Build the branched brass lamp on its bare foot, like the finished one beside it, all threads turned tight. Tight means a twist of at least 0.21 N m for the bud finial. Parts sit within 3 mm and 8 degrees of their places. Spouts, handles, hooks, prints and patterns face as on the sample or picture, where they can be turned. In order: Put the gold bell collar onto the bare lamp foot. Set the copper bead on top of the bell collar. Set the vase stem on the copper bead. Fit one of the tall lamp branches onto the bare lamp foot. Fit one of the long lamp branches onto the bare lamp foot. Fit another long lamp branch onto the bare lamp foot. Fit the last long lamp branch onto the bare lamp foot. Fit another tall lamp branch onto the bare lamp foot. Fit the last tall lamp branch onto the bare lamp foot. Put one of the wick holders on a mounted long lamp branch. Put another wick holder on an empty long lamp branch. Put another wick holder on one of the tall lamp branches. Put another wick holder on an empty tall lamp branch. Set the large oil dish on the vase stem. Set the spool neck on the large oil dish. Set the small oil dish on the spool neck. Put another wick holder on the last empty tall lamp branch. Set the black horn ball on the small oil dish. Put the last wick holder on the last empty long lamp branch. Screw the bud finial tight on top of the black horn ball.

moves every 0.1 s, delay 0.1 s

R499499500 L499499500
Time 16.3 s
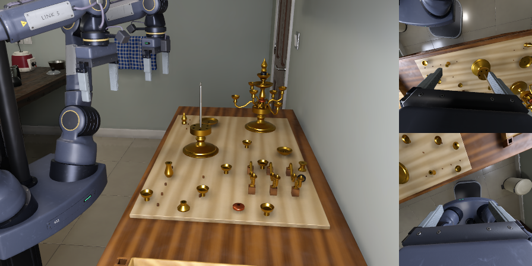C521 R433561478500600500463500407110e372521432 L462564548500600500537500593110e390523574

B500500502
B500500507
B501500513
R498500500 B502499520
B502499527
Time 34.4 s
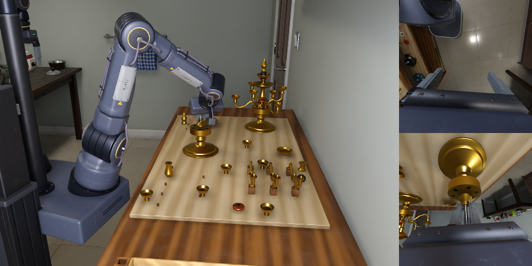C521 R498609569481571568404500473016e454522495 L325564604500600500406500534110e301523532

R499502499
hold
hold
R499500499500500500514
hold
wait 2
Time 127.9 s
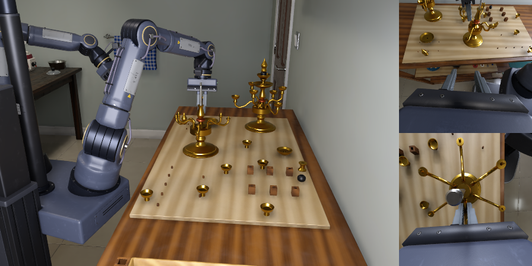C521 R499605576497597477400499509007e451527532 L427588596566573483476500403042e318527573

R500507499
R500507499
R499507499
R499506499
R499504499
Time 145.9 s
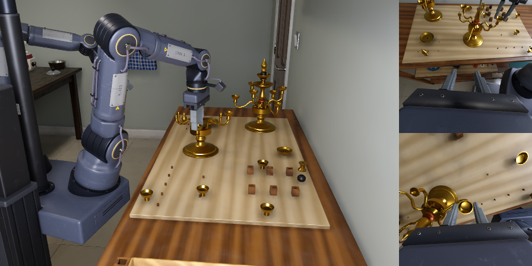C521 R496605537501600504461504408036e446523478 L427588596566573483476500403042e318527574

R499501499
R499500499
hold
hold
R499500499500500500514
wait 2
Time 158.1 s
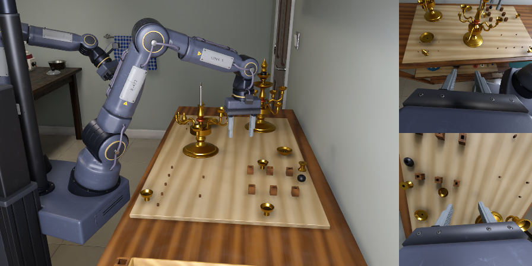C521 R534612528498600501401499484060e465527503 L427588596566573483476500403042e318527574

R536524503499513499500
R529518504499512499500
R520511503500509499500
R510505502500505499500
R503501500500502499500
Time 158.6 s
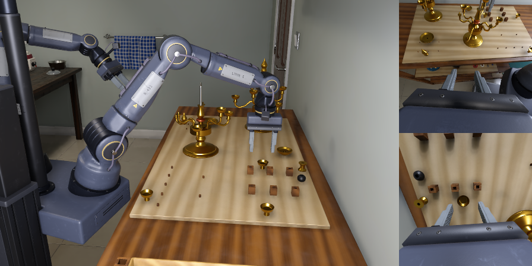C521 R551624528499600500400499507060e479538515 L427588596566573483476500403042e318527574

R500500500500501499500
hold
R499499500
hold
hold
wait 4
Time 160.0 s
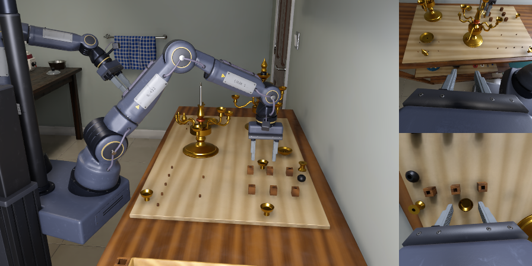C521 R552632529500600500400500509060e482541516 L427588596566573483476500403042e318527574

R499504499
hold
R499499500
R499499500500500500460
R499499499500500500460
R499498499500500500460
hold
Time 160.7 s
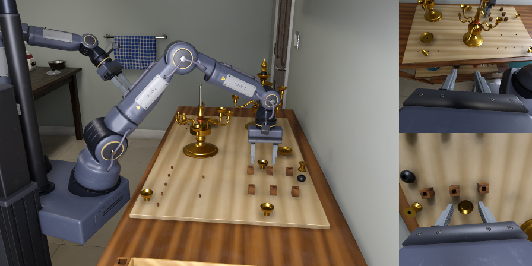C521 R552635529500600500400500509060e483542517 L427588596566573483476500403042e318527574

hold
R498499499500500500460
R499499499500500500490
R499499500500500500490
R498491501500500500490
R497477503
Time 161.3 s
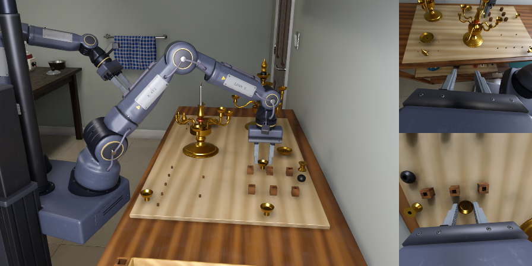C521 R552635529500600500400500509036e483542517 L427588596566573483476500403042e318527574

R497464509500499499500
R494459519500498500500
R493455526500497500500
R492455528499497500500
R492453530499497500500
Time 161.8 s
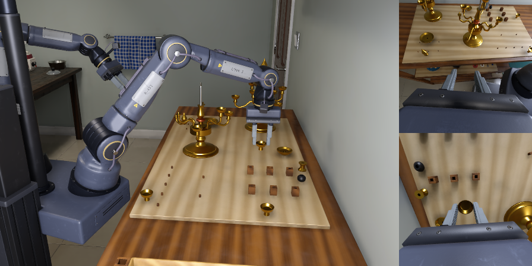C521 R550617536500600499400500507036e477537517 L427588596566573483476500403042e318527574

R491453531500497500500
R489457531500497501500
R486463532499497501500
R479473535499497500500
R471485538500497500500
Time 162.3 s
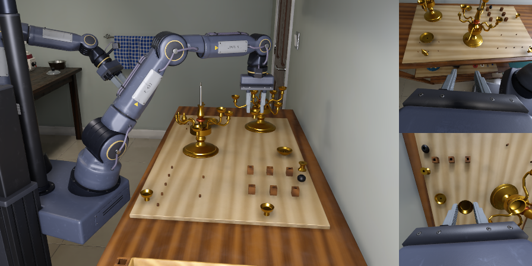C521 R545594553499600498400499501036e474536522 L427588595566573483476500403042e318527574

R465494538500497500500
R462498539499497500500
R458499537499497500500
R455500532500497500500
R454499524500497501500
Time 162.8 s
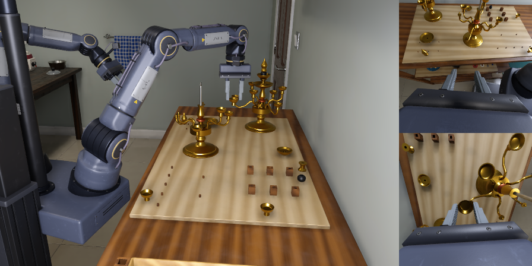C521 R527590574500600496400500495036e466532526 L427588596566573483476500403042e318527573

R451498520500497501500
R456499516500497500500
R464499512499497500500
R476499507
R488499503500499501500
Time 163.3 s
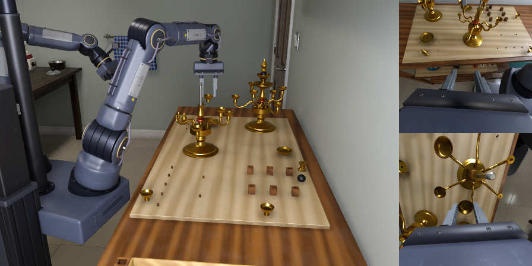C521 R504590584500600496401499490036e458527524 L427588595566573483475500403042e318527573

R495499501
hold
R499499499
hold
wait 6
R499499503
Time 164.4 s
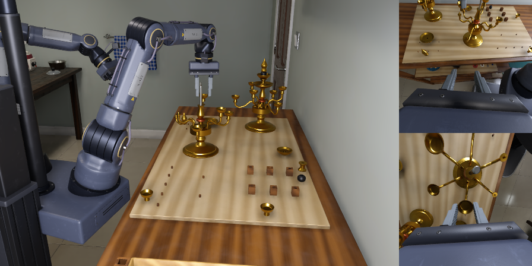C521 R501590585499600495401498489036e457527524 L427588596566573483476500403042e318527573

R498500507
R498501507
R499502504
R499503502
R499505500
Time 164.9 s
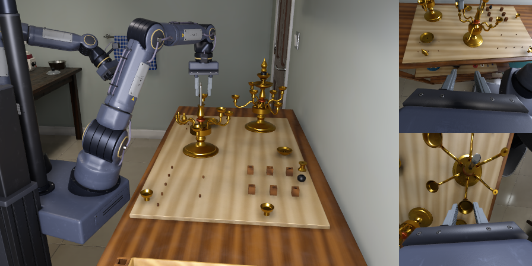C521 R501591588499600495401498489036e457527526 L427588596566573483476500403042e318527573

R499506499
R499505498
R499503498
R499501499
hold
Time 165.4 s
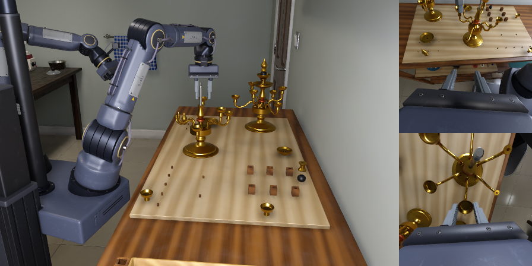C521 R500594588499600495401498489036e457528526 L427588596566573483476500403042e318527573

R499500499
hold
hold
R499499499500500499514
hold
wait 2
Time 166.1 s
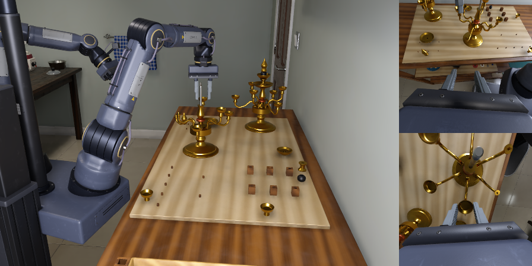C521 R500594588500600496401499489036e457527526 L427588596566573483476500403042e318527573

hold
hold
R500494501
R500485505
R501489514502500500500
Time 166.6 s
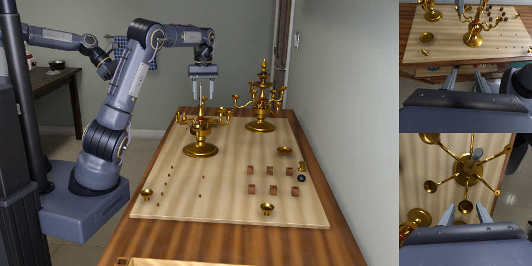C521 R501593589500600495401499489050e457527526 L427588596566573483476500403042e318527573

R503505524505500501500
R505521533506500501540
R506529538506500500540
R506531540507500500540
R506532541508500500540
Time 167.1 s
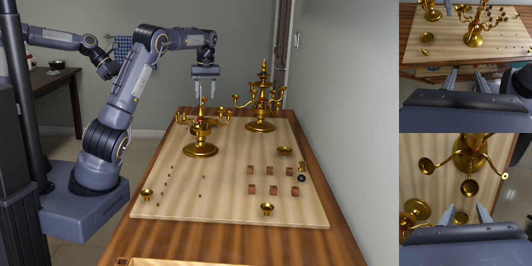C521 R503598603499600503401499489050e459533536 L427588596566573483476500403042e318527573

R506532540507500500540
R506532540507500500540
R506531540508500500533
R506530538508500500500
R505526534507500500500
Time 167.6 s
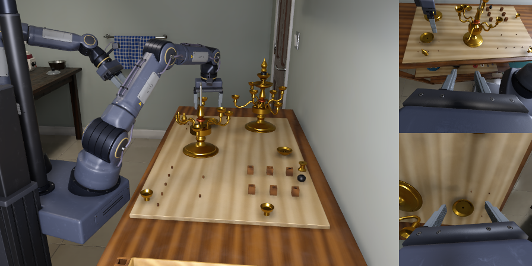C521 R506616625498599515401500489100e464546551 L427588596566573483476500403042e318527573

R504521528507500501500
R502514519506500500500
R501507509
R499501504
R499500501501500500500
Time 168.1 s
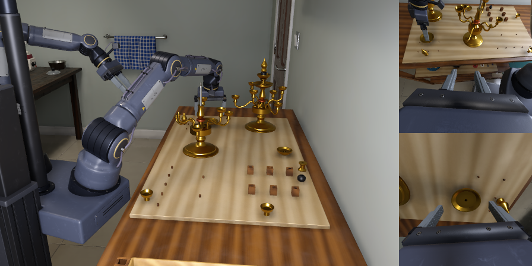C521 R508627638497597525401500489110e467556558 L427588596566573483476500403042e318527573

hold
hold
hold
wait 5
R499510501
R498521504
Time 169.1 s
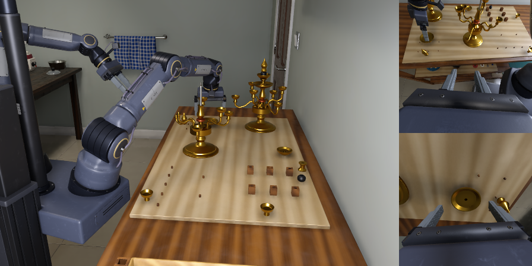C521 R508627639497597526401500489110e468556558 L427588596566573483476500403042e318527573

R498522505
R499516504
R499509501
R499504500
hold
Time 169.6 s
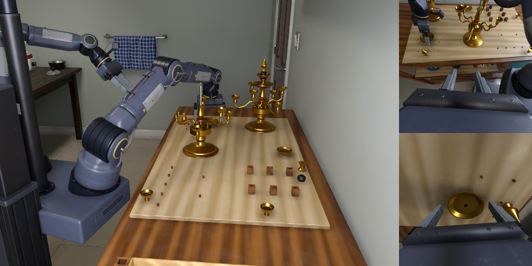C521 R508636641497597525401500489110e468561561 L427588596566573483476500403042e318527573

hold
R499499499500500500460
R499499499500500500460
R499499499500500500460
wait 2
R499499499500500500460
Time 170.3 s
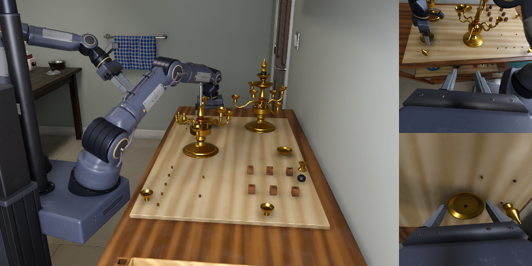C521 R508637641497597525401500489089e468561561 L427588596566573483476500403042e318527573

R499499499500500500490
R499499499500500500490
R499496499500500500490
R499484497
R499469495
R498457490
R498451485
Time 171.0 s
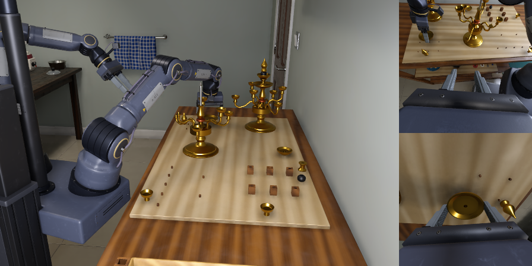C521 R508631640497597525401500489086e468559560 L427588596566573483476500403042e318527573

R498448482
R497449480
R497447480
R497446479
R498447479
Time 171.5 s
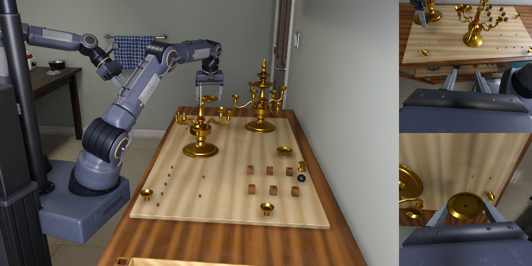C521 R507604631497597525401500489086e465546550 L427588596566573483475500403042e318527573

R497448480
R497448480
R497447480
R497450478
R497455476
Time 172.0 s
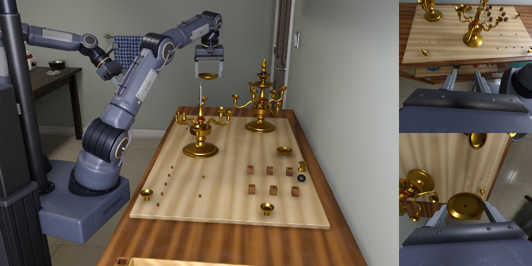C521 R506576620497597525401500489086e463539544 L427588596566573483476500403042e318527573

R496466467
R495480459
R494490451
R494495446
R494499445
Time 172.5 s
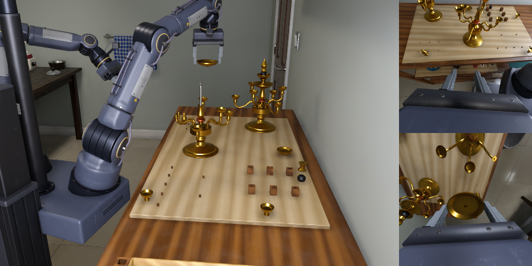C521 R504562601497597525401500489086e459529528 L427588596566573483475500403042e318527573

R494500445
R494503446
R493506446
R494508448
R494508452
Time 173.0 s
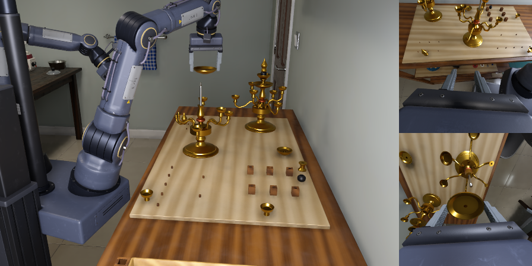C521 R502564572497597526401500489086e454522498 L427588596566573483475500403042e318527574

R495507461
R496505472
R498502484
R498499492
R499498496
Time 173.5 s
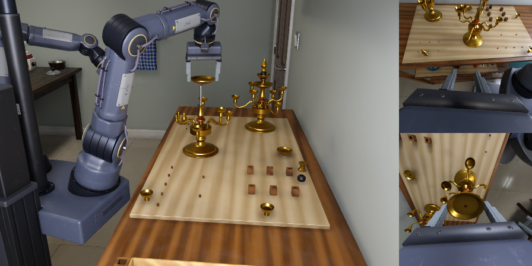C521 R500568554497597526401500489086e451523481 L427588596566573483475500403042e318527574

hold
hold
hold
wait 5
R497498509
R496498518501500500500
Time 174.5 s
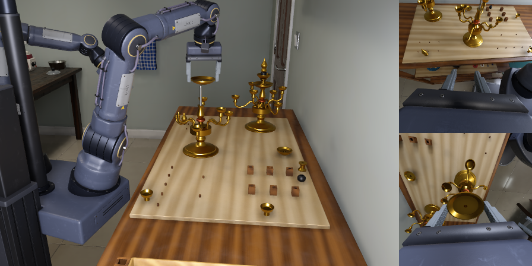C521 R500568553497597525401500489086e450523480 L427588596566573483476500403042e318527574

R496499522501499499500
R496499521
R496499518501500500500
R497500514
R498502508501500499500
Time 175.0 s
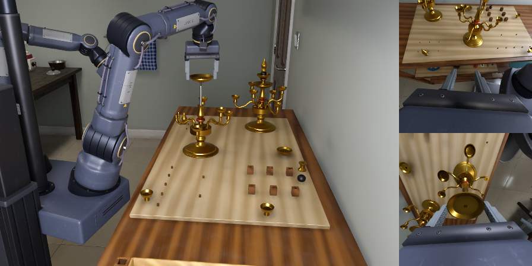C521 R499568564497596526401500488086e452522487 L427588596566573483476500403042e318527574

R498504503
R498507499
R499512499
R499521499
R499529499
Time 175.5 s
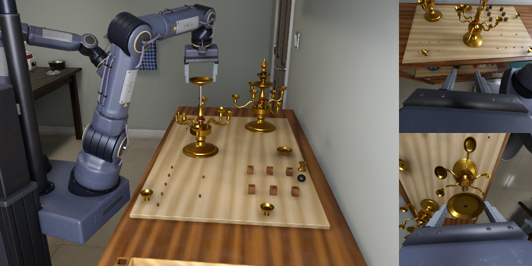C521 R498572566498596527401501488086e452522488 L427588595566573483476500403042e318527574

R499533499
R499531499
R499522499
R498513498
R498505498
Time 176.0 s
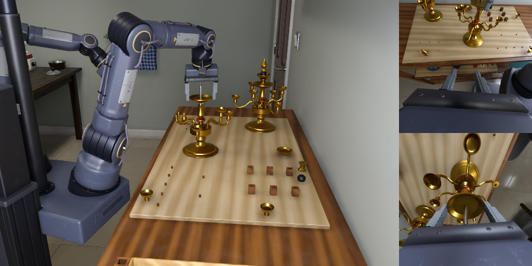C521 R498589566498596527401501488086e452522489 L427588596566573483476500403042e318527574

R499501499
hold
hold
R499499499500500500514
hold
hold
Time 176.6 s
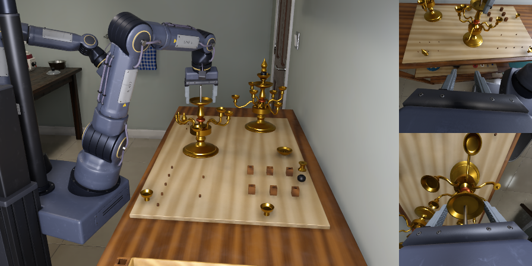C521 R498591566498596527401501488086e452522489 L427588596566573483476500403042e318527574

hold
hold
hold
R499498498
R497488492501501500500
R496479483502503500500
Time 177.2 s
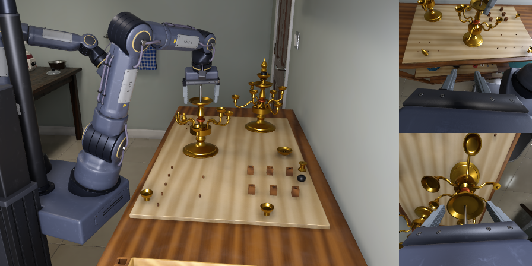C521 R498590566498596527401501488100e452522489 L427588596566573483476500403042e318527574

R495483472503507500500
R497496464505511501500
R511509465506513500500
R527517471506513500500
R537521475506513500500
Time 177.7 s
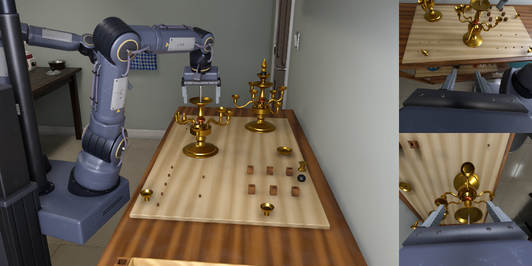C521 R501588550503594535400501506100e447525473 L427587595566573483475500403042e318527574

R542522477507514499460
R544523477507514498460
R543523478506513498460
R544523477506514498500
R544522477506514497460
